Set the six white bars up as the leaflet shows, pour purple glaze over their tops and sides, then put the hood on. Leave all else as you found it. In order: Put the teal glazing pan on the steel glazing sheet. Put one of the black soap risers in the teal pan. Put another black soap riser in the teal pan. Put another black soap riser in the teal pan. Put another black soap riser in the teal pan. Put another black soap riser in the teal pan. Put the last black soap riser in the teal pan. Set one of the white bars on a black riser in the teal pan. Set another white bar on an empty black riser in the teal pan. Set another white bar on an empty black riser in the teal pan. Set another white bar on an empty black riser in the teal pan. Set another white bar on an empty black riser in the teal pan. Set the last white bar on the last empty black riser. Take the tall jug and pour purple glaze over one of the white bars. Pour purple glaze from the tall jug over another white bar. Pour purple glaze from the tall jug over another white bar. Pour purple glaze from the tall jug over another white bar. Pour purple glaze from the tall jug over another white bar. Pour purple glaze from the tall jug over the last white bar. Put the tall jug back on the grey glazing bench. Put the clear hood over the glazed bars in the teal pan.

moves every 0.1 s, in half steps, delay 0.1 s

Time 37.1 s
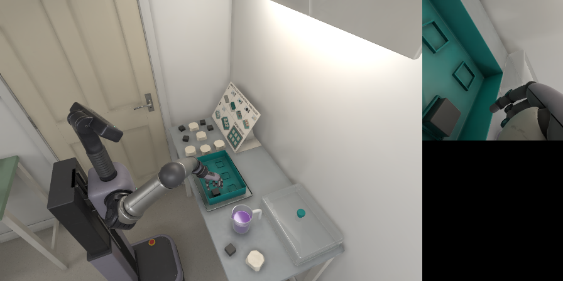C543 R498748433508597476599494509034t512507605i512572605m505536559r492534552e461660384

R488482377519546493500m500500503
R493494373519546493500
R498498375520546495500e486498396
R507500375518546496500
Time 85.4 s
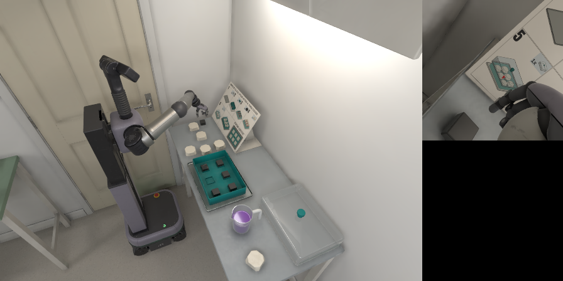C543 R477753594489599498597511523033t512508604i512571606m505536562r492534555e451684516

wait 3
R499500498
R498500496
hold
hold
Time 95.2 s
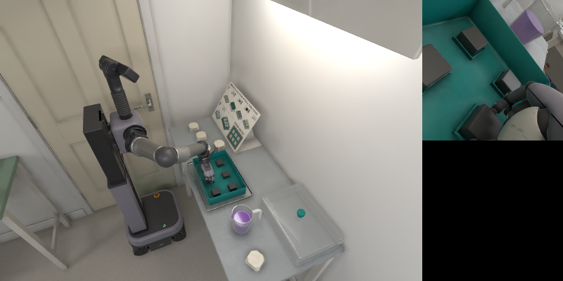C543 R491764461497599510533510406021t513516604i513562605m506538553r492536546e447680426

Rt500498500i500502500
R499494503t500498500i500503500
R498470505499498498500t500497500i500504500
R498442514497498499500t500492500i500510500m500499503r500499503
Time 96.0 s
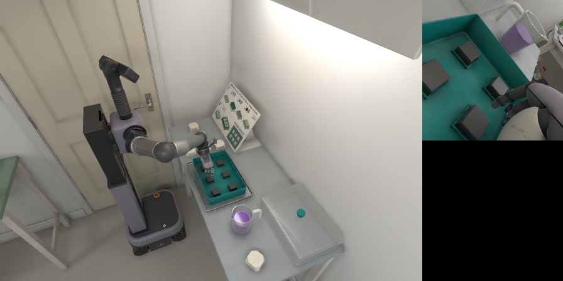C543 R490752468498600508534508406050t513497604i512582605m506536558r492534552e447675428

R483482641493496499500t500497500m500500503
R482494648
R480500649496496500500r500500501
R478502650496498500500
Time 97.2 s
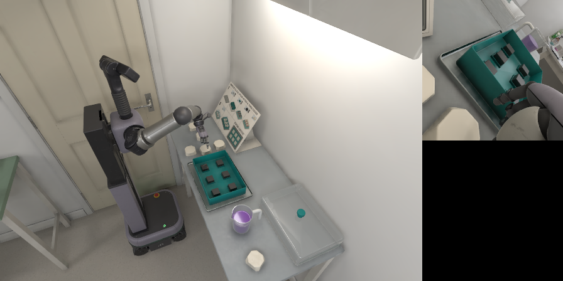C543 R483752523500600499538500407057t513492604i512586605m506536562r492534555e461670483

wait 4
R499500498
hold
hold
hold
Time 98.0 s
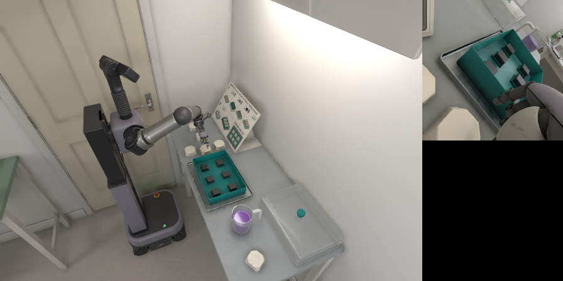C543 R483752523500600500538500407057t513492604i512586605m506536562r492534555e461670483

hold
R498516501
R498534501
R498550501502498499500
R499556503
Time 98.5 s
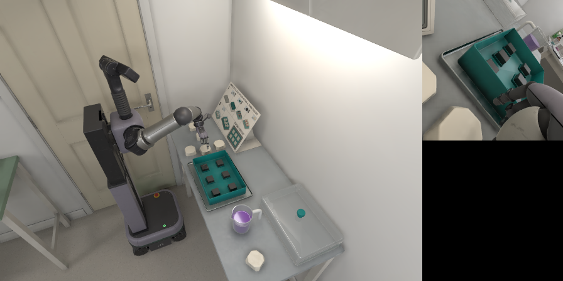C543 R483755523500600500538500407057t513492604i512586605m506536562r492534555e461671484

R498552501
R498544501499498498500
R498530501
hold
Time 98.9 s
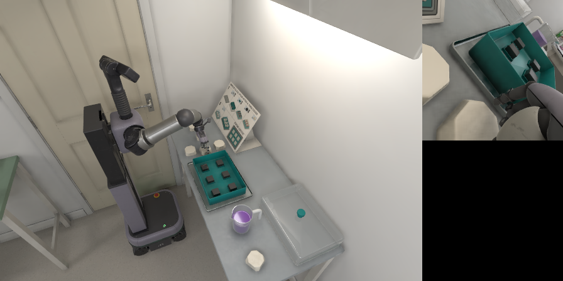C543 R483763523500600500539500408057t513492604i512586605m506536562r492534555e463675486

hold
hold
hold
Rt500505501i500494501
Rt500506501i500492501
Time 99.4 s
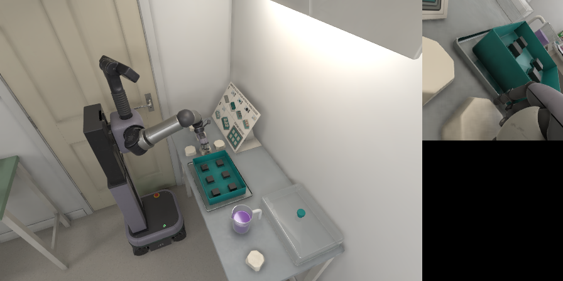C543 R483765523501600500539500408057t513492604i512586605m506536562r492534555e463677487

Rt500506500
Ri500495500
R498498501t500503500i500496500
Rt500504500i500496500
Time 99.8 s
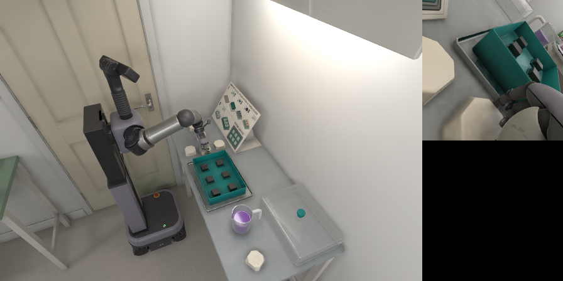C543 R483765523501600500539500408046t513499605i513578606m506536562r492534555e463677487

Rt500505500i500499500
Rt500502500i500498500
Rt500508501i501491501m500500499r500500499
Rt500514501i501483500m500500497r500500497
R498494501t500517500i501481499
R497472499m500500497
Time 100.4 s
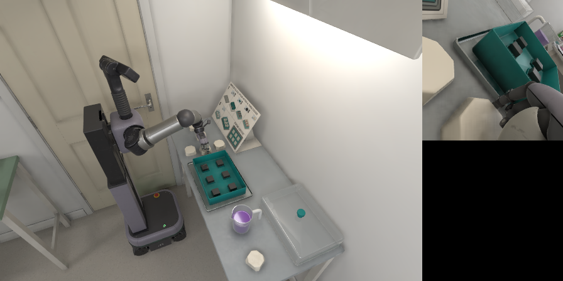C543 R483765523501600500539500408042t513501605i513575606m506536560r492534554e463677487

R498446496500502500500t501517500m500500497r500500498
R498414487t501518500r500500498
R501396473500504500500m500500497r500500498
R502400448
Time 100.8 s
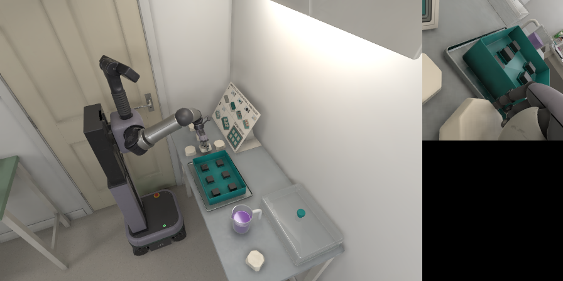C543 R483759522501600500539500408042t513501605i513574606m506536557r492534552e462673484

R505420422500504500500i501484499m500500497r500500498
R516450399
R532474390500504500500
R558490397m500501499r500501498
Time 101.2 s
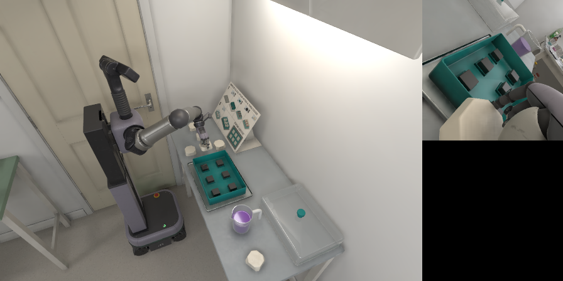C543 R485744509501600500537500407042t513501605i513574605m506536554r492534549e458664471

R578500412498504501500
R591518430
R587536445
R565552465500502500500m500501499r500501499
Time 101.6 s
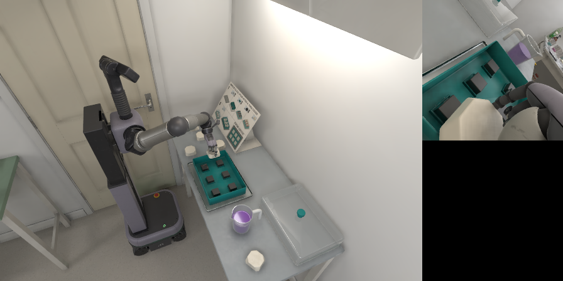C543 R498745495500600500535500406042t513501605i512574605m506537553r492535548e458666459

R539558479
R518542491499502498500
R505522497
hold
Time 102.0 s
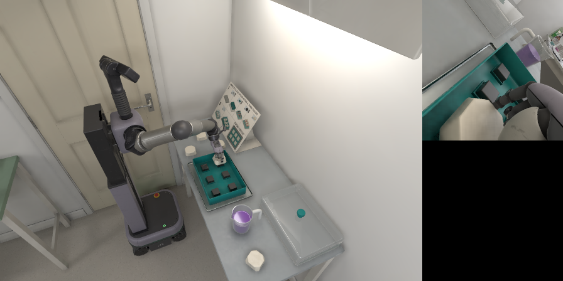C543 R505753491500600500534500406043t513501605i512574605m506538552r492536547e461671459

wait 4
R497498504
hold
hold
R497496504
hold
hold
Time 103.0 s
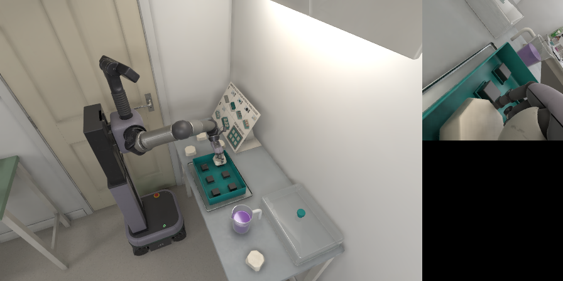C543 R505754491500600500534500406043t513501605i512574605m506538552r492536547e462672459

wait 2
R498500501500498500500
R500504500
R500508500
R500510500500498500500
R499512503
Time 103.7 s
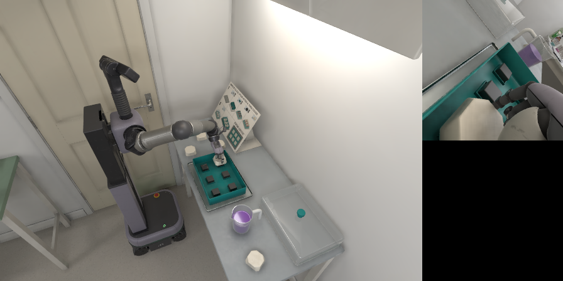C543 R505755491500600500535500406043t513501605i512574605m506538552r492536547e462672460

R499512503
R498510501
hold
hold
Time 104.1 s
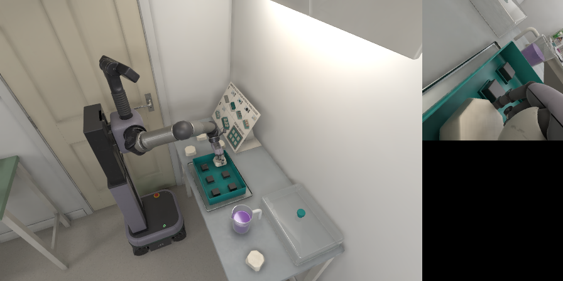C543 R506757491500600500535500406043t513501605i512574605m506538552r492536547e462673460

R496500502
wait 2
Rt500510500i500491500
R498498501t500501500i500499500
Rt500498500i500501500
R499492503t500497500i500502500
R499474507t500497500i500503500
R499452516t500495500i500507500m500499502r500499502
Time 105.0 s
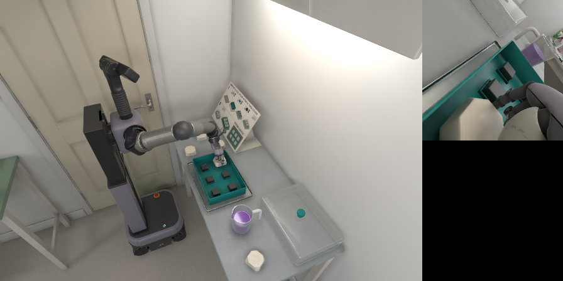C543 R506757491500600500535500406046t513498605i512576605m506538552r492536547e462673460

R497438541502498499500t500497500m500499505r500499504
R498434570500496500500t500499500r500499504
R498450598m500500505r500499505
R499468615500496500500m500500505r500499505
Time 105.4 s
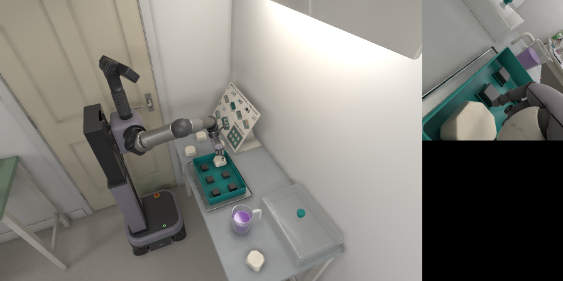C543 R506750495500600500536500407053t513495605i512583605m506537555r492535549e461670462

R499486624500496500500
R498496627500496500500m500500503
R497506625500496500500r500500501
R497516619500496500500
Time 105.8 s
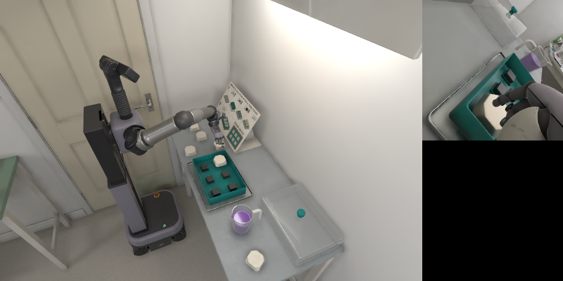C543 R506745516500600500538500407052t513495605i512583605m506537561r492534555e462671478

R498532594502496499500
R498540565502496499500
R497532535
hold
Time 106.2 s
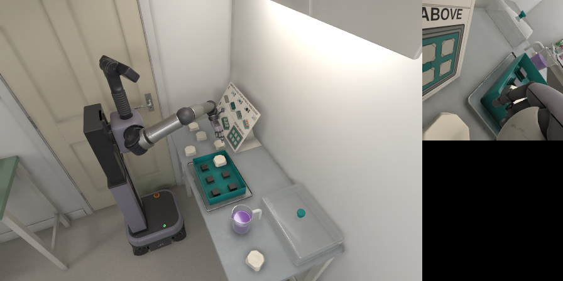C543 R506750532500600500540500408052t513495605i512583605m506537562r492534555e462678492

hold
R498500501
hold
hold
hold
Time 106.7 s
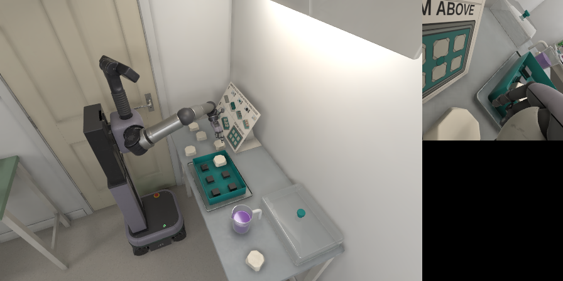C543 R506752534500600500541500409052t513495605i512583605m506537562r492534555e462680494

hold
R499498498
hold
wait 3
R498518501t500497499i501503499
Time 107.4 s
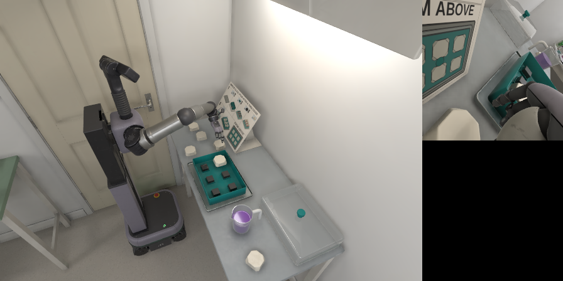C543 R506752534500600500541500409052t513495605i512583605m506537562r492534555e462680494

R498536501
R496552502i500503500
R498558501t500499500
R496554500
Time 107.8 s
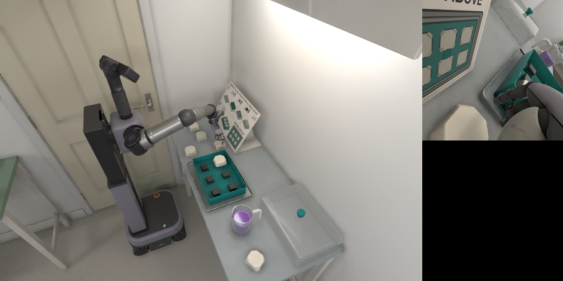C543 R506758534500600500541500409057t513492604i513587604m506537562r492534555e463682495

R496546500
R496530500
R498514501
hold
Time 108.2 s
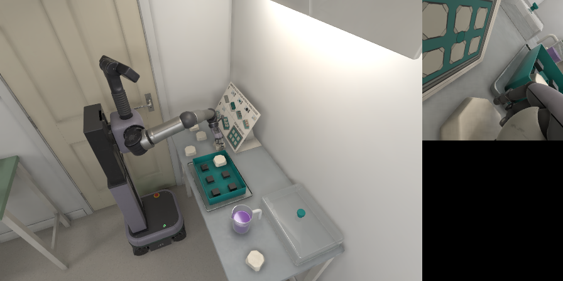C543 R506765534500600500540500409057t513492604i513586605m506537562r492534555e464687496

hold
hold
Rt500506501i500494501
Rt500507501i500493501
Rt500506500
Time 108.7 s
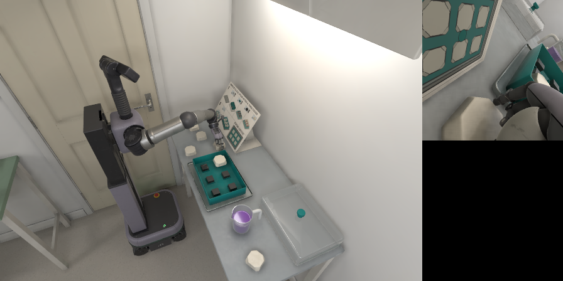C543 R506765534500600500541500409055t513493604i513585605m506537562r492534555e464687496

Rt500504500i500496500
Rt500503500i500496500
Rt500504500
Rt500504500i500496500
Rt500503500i500498500
Rt500509501i500491501m500500499r500500499
Rt501516500i501484500m500500497r500500497
R497494499t501517500i501482500
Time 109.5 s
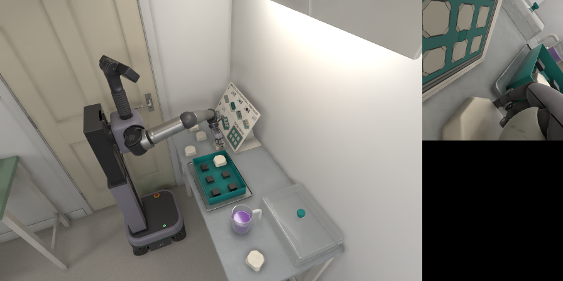C543 R506765534500600500541500409043t513501605i513577605m506537562r492534555e464687496

R498472496t500517500m500500497
R499444489m500500497r500500498
R502416468498502501500r500500498
R505402445t501518499m500500497r500500498
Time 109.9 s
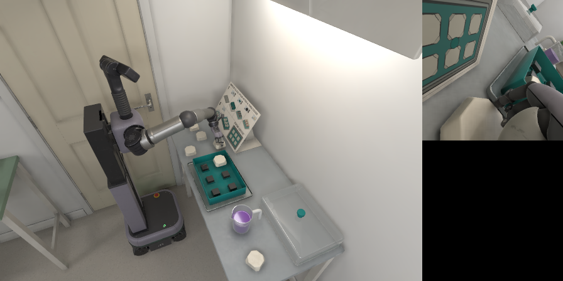C543 R506760533500600500541500409042t512502605i513576606m506537557r492534552e464685495

R507410417500504500500
R509426394m500500498r500500498
R511448378500504500500m500500498
R513466370
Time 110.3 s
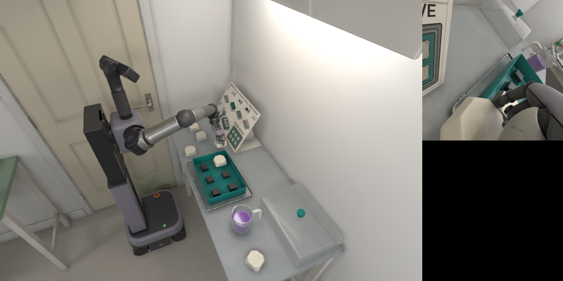C543 R507748522500600500539500408041t513503605i513576606m506537555r492534550e463674483

R514480367498504501500t501517500m500501498r500501499
R513492365
R512500366500504500500
R512508366500504500500r500501499
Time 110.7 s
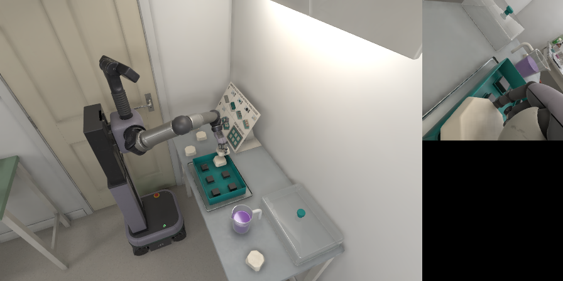C543 R511744497500600500537500407042t513503605i513576606m506538553r492534548e461670465

R512520371
R511532379
R508544405497504499500
R505550436
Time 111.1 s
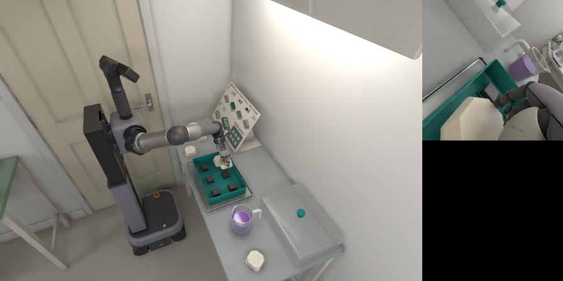C543 R513748476500600500536500407042t513503605i513576606m506538553r492535547e458671449

R502538466
R500522487
R498506496500500500500
R497500499
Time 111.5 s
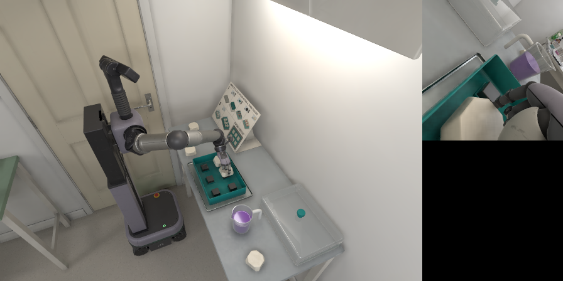C543 R514754469500600499534499406042t513503605i513576606m506538553r492535547e458674445

hold
hold
hold
R496502502500502500500
R496506502
